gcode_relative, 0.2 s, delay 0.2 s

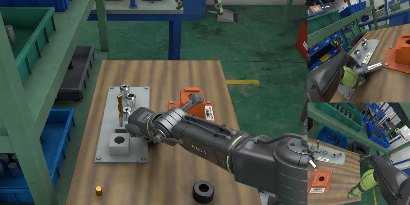R 425 39 305, 0 0 -100, 100 0 0, 96, tips 15 -12 123, 23 106 124, 6 106 125, -10 40 66, -21 39 60. L 468 292 34, 10 -32 -94, -92 33 -21, 19, tips 15 -22 125, 14 -69 125, 6 -44 64, -10 -41 57, -22 -41 51. Base. Camera 191 888 655, 32 -72 -62, -92 -40 0

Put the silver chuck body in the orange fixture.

T2 G91 G1 X1.8 Y1.5 Z4.8 A3.1 B-1.4 C-3.6 S4.4
T2 M100 (ring) -0.9 -1.5 -1.4
